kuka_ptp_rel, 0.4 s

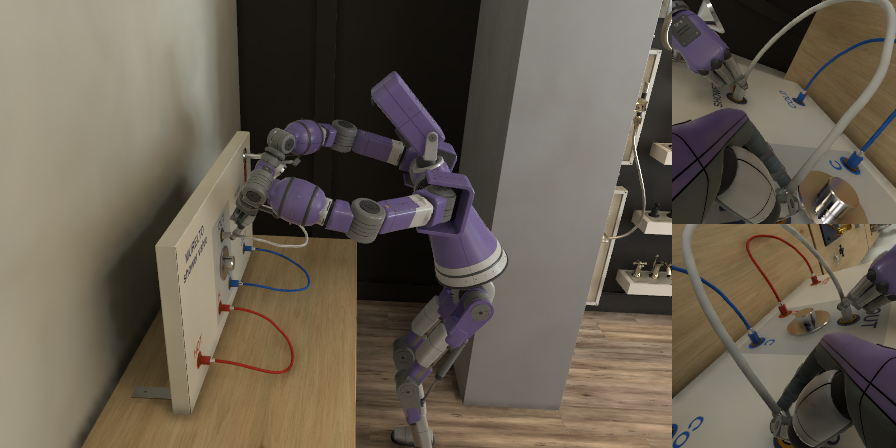R joints 129 6 -94 60 97 -59 -49, 644 82 1157, 56 -21 -80, 0 97 -25, 0, tips 14 39 123, 16 60 125, 7 45 63, -10 43 55. L joints 119 50 -77 56 113 -78 -95, 643 325 1154, 51 8 -86, 0 100 9, 0, tips 14 -37 124, 16 -58 126, 6 -45 63, -10 -43 56. Torso joints 459. Base. Camera 321 1800 1875, 2 -91 -42, -100 -4 3

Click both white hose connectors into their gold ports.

R: PTP_REL {A1 2.53, A2 0.95, A3 0.62, A4 4.09, A5 -0.25, A6 -1.42, A7 3.68}
R: GRIP(20.9)
R: SET_thumb({thumb_x -2.1, thumb_y -30.1, thumb_z 5.5})
R: SET_index({index_x -3.5, index_y 25.9, index_z 5.7})
R: SET_middle({middle_x -0.9, middle_y -0.9, middle_z 10.5})
R: SET_ring({ring_x 0.1, ring_y -2.9, ring_z 9.1})
L: PTP_REL {A1 3.10, A2 3.07, A3 -1.69, A4 5.47, A5 1.06, A6 -0.37, A7 3.36}
L: GRIP(20.3)
L: SET_thumb({thumb_x -1.8, thumb_y 29.5, thumb_z 6.2})
L: SET_index({index_x -4.1, index_y -31.6, index_z 6.8})
L: SET_middle({middle_x 0.0, middle_y 1.0, middle_z 8.3})
L: SET_ring({ring_x 0.1, ring_y 2.0, ring_z 9.0})
SET_base({forward -0.9, left -0.1, turn_left 0.06})
